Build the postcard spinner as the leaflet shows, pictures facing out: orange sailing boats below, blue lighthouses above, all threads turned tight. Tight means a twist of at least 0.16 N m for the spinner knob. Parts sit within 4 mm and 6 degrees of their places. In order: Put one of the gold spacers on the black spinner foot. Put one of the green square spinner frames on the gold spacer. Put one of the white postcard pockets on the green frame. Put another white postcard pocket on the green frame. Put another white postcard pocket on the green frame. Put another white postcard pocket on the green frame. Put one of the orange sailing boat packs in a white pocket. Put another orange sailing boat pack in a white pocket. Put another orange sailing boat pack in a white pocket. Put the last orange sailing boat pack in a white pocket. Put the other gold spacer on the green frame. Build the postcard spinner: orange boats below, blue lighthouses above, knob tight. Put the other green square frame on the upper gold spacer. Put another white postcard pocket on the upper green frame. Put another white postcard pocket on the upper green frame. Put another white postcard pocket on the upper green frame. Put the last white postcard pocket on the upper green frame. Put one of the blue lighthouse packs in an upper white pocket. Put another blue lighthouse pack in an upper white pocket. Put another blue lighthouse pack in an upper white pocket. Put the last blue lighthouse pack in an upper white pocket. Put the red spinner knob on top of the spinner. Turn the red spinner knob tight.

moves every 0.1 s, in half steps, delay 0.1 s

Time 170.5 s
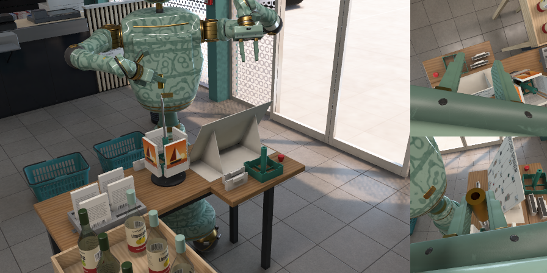C527 R454638644559548565574500432022e368614657 L542617631506588454401500487040e573600711

R498532504
R500516502
hold
hold
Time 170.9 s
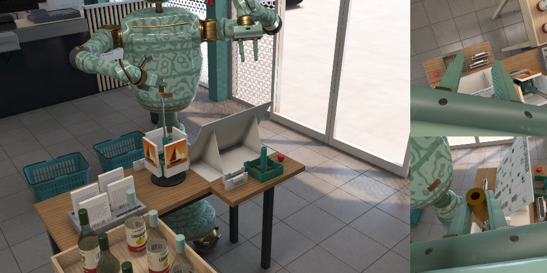C527 R454643645554547570579500439022e372616656 L541616631506588454401500487040e573600711

hold
hold
R496506500
R494514501500500498500
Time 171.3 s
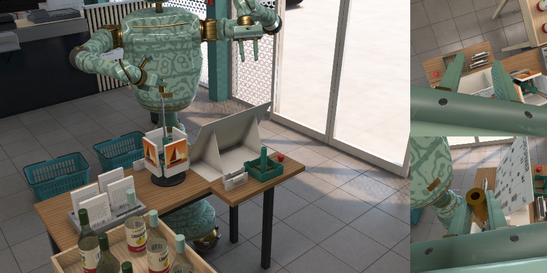C527 R454643645554548569579500438022e372616656 L541616631506588454401500487040e573600711

R494518501
R496518502
R498518502
R500518502e504502498
